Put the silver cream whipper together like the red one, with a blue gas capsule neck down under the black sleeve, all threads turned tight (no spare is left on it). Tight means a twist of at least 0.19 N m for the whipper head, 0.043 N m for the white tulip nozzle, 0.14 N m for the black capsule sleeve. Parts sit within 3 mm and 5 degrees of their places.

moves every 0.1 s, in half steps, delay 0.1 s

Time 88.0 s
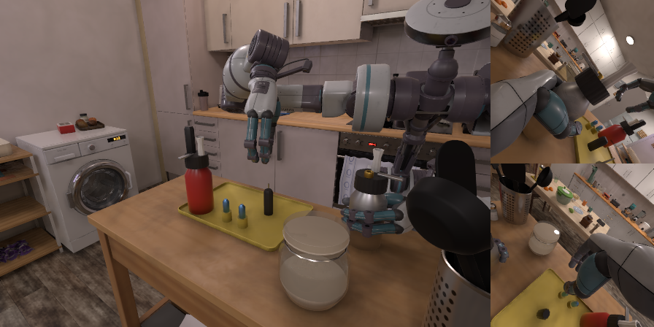C520 R507549396500600501472501404036t521530653i530586654m506586655e490534526 L559581383407508535535499594044t522478652i530411654m506418653e723625382

R456596508499458501500
R480580503500474500500e510536515
R493556502500488500500
R500528500
R500510500
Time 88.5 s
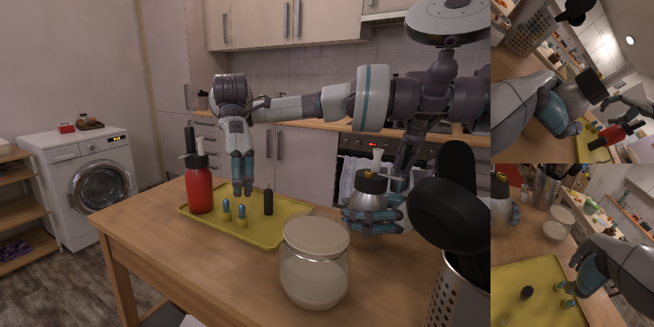C520 R496570398500600500505500400036t521530653i530586654m506586655e493550532 L559581383407507535535499594044t522478652i530411654m506418653e723625382

hold
hold
R500510500500498500500
R499522501 Lt500486498
R496538504
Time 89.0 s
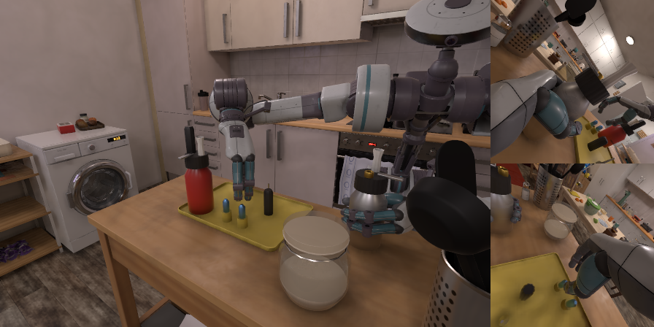C520 R496573399500600500506500400036t521530653i530586654m506586655e493551532 L559581383407507535535499594044t522478652i530411654m506418653e723625382

R496550504
R497552503
R499546501
R499534499
R499524499
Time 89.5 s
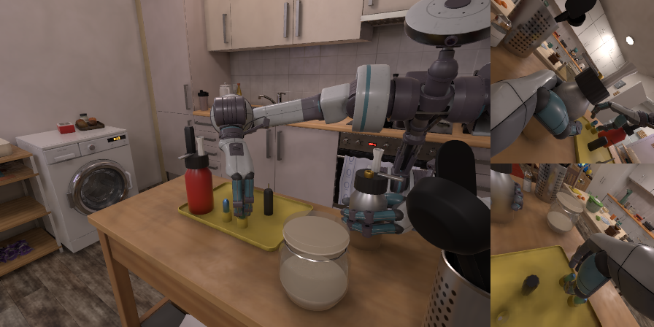C520 R495585399500600500506500400036t521530653i530586654m506586655e495557535 L559581383407507535535500594043t522478652i530411654m506418653e723625382

R500512500
R500504500
hold
hold
Rt500503500m500498500
Rt500506500i500497501m500495500
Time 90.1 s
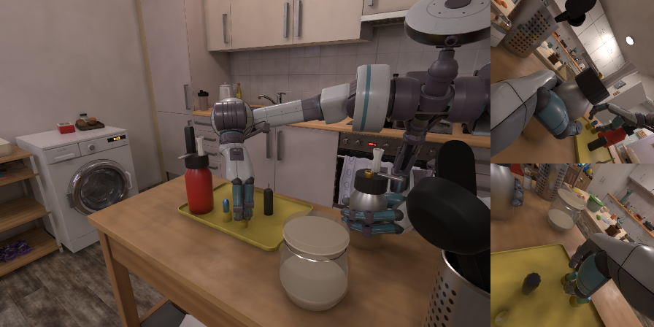C520 R495587399500600500506500400036t521530653i530586654m506586655e496558535 L559581383407507535535500594043t522478652i530411654m506418653e723625382

Rm500495500
Rt500505500i500495500m500495500
Rt500505500i500493500m500495500
Rt500505500i500493500m500495500 Lt498486499
Rt500505500i500494500m500494500
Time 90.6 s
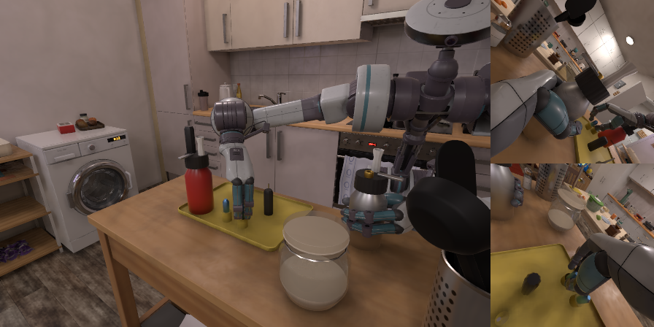C520 R495587399500600500506500400021t522538653i530580655m506578655e496558535 L559581383407507535535500594043t522478652i530411654m506418653e723625382

Rt500505500i500493500m500494500
Rt500505500i500493500m500494500
Rt500499500i500493500m500494500
Ri500493499m500500499
Rt500506499i500497499m500498499
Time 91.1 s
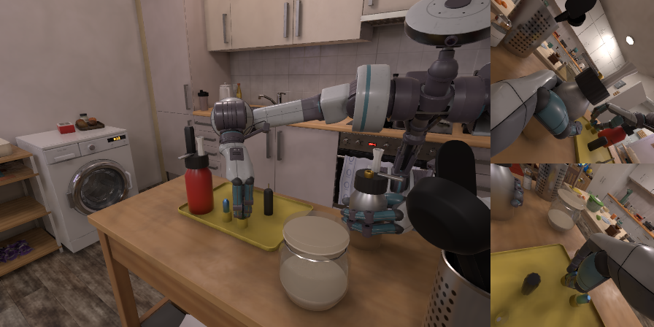C520 R495587399500600500506500400010t522540654i530570655m506571655e496558535 L559581383407507535535500594044t522478652i530411654m506418653e723625382

Rt500512497i500497498
Rt501513497m500497499
R500500500t501510497m500496498
R500490500t500508498
R499476499i500496499m501495498
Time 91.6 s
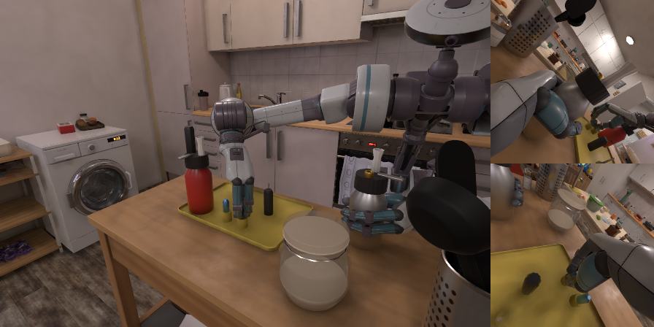C520 R495587399500600500506500400007t522544653i530569654m505572655e496558535 L559581383407507535535500594044t522478652i530411654m506418653e723625382

R499462499
R501454499500498500500
R511442497501486501500
R525432491501472501500
R550424482500460500500
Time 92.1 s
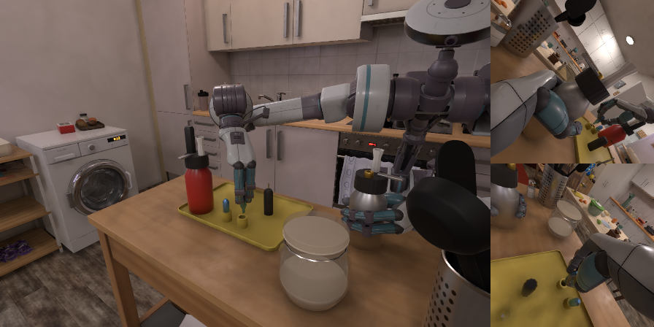C520 R497574399499600500512500401007t522543654i530569655m506572655e494554533 L559581383407507535535500594044t522478652i530411654m506418653e723625382

R576426475501454499500
R595432472501454499500t500510497m500494497
R605440467501458499500t500511497i499495498
R608446467500464497500
R609450466500470497500
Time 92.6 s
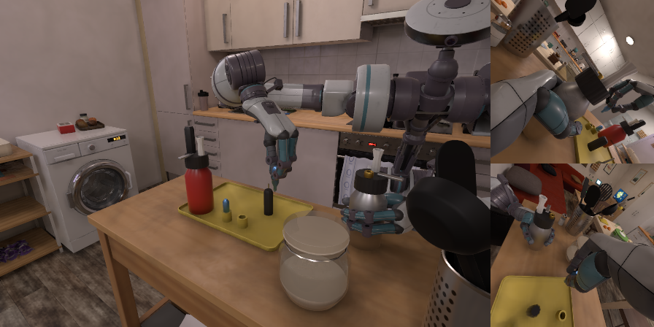C520 R519556392498600500549501413007t522543653i530569654m505572655e489527523 L559581383407507535535500594044t522478652i530411654m506418653e723625382

R609452466500476497500m501494497e506388442
R609452466500478497500
R611454467500480497500
R611454467500484497500
R601460469500488497500
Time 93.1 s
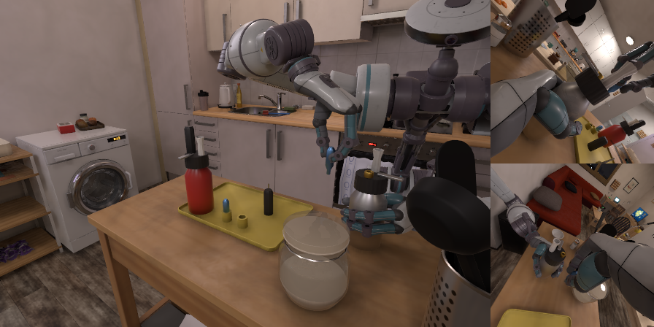C520 R545544384498600500565501424007t522543654i529569654m506572655e491496508 L559581383407507535535500594044t522478652i530411654m506418653e723625383

R587468472500490497500
R556488482
R529504489499498499500
R511508497
Rt500508498i500498500m500495498
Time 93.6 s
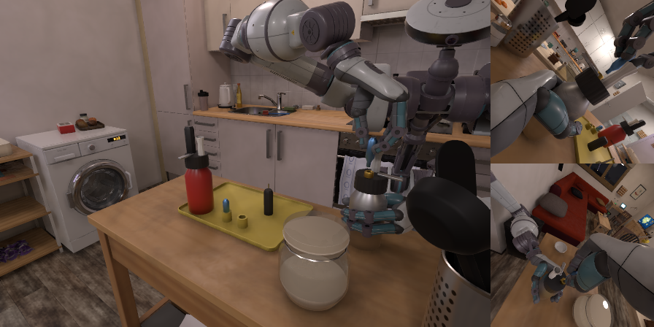C520 R565538378499600500571501429007t522543654i529569654m506572655e496481496 L559581383407507535535500594044t522479652i530411654m506418653e723625382

hold
Ri500497499
R499502499
R499506499496500499500
R496510499491500497500
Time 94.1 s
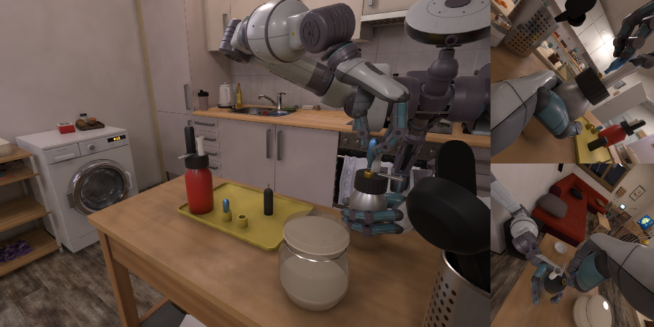C520 R565539378499600500571500429007t522543654i530569655m505572655e496481496 L559581383407507535535500594044t522478652i530411654m506418653e723625382

R496516499493500499500
R497518500
R500518500
R501516499
hold
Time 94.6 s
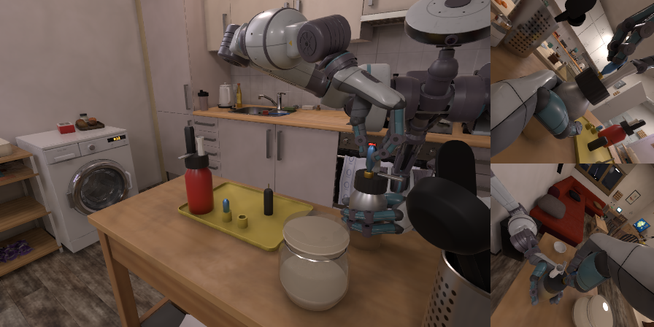C520 R564543378500600496571497429007t522543654i530569655m505572655e494484497 L559581383407507535535500594044t522478652i530411654m506418653e723625382

hold
Rt500509497m501494497
hold
Rt500507498i500498499m500495498
Rt500502500i500499500m500498500
R499502499t500499500i500501500m500501500
hold
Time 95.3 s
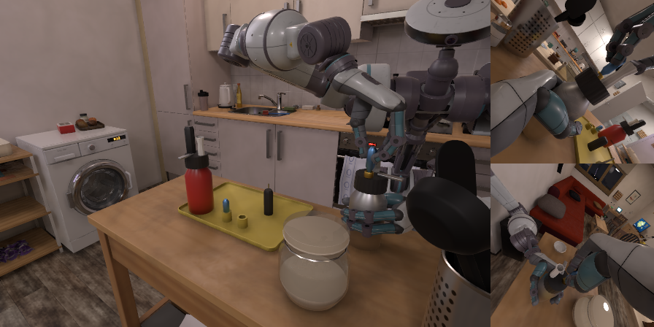C520 R565543378500600496571497429007t522543654i530569654m505572655e494485497 L559581383407507535535500594044t522478652i530411654m506418653e723625382

R499502499500498500500t500499500i500501500m500501500
Ri500502500m500501500
Rt500497500i500504500m500503500
Rt499494500i500509500m500507500
R500502500500498500500t499491499i500511500m500510499
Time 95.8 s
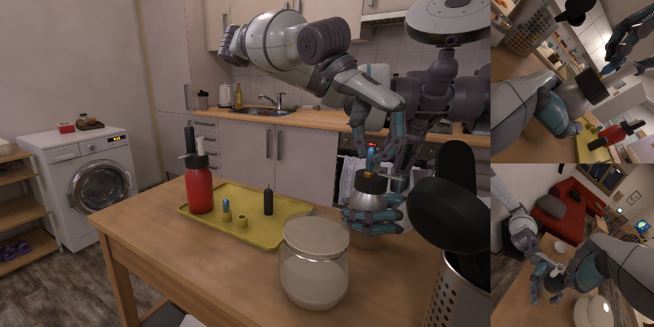C520 R565543378500600496571497430012t522541654i530572654m506574655e494485497 L559581383407507535535500594044t522478652i530411654m506418653e723625382

R500502500500496500500t499490499i500511500m500510499
R499498499500496500500t500490500i500511500m500510500
R499486499t500492500i500509500m500508500
R500472500500498500500
R500456500m500502500
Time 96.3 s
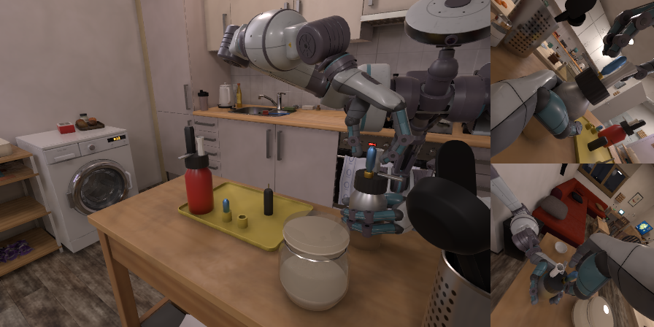C520 R564542378500600496573497432041t521527653i530588654m506589654e494485497 L559581383407507535535500594044t522478652i530411654m506418653e723625382

R494450503
R469460521501504501500
R439476541503506500500
R410492563503508500500
R395506576503508500500
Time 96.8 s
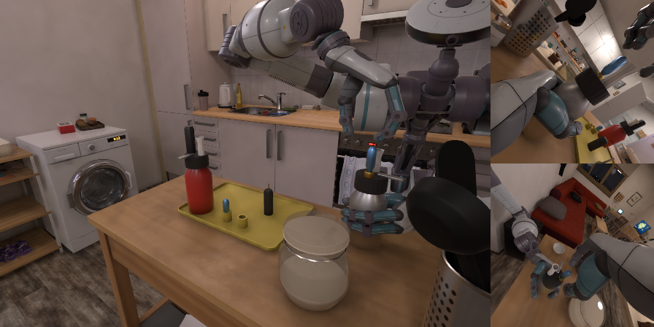C520 R559532382499600496572498430046t521525653i530591654m505591654e493487503 L559581383407507535535500594044t522479652i530411654m506418653e723625383

R390520578503508500500
R392532576503506500500
R396546575504506501500
R401560569506506500500
R415582560506506500500
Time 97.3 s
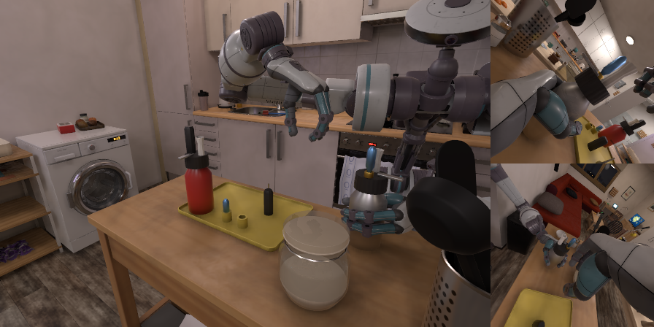C520 R534537401500600497568497426046t521525653i530591654m505591654e489524524 L559581383407508535535500594044t522478652i530411654m506418653e723625382

R431600550504506501500e522636535
R454610534
R474606519503504503500
R489582506503502503500
R496552502
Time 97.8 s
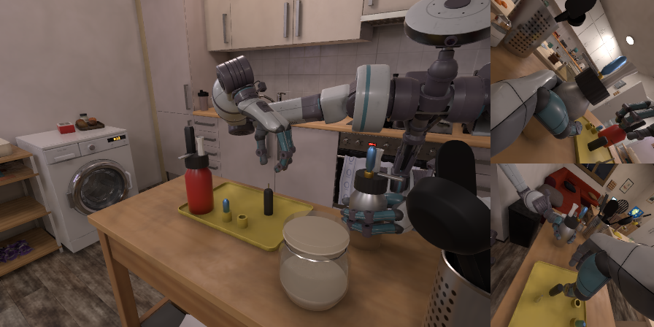C520 R515563414501600499563498423046t521525653i530591654m505591654e495558532 L559581383407508535535500594044t522478652i530411654m506418653e723625382

R500524500
hold
hold
hold
hold
R497508500
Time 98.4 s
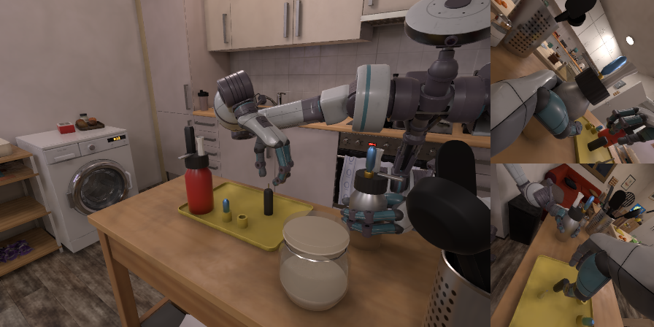C520 R515570415500600500563500423046t521525653i530591654m505591654e496561534 L559581383407507535535500594044t522478652i530411654m506418653e723625382

R496520502
R494536500
R494546500
R496548502
R499540501
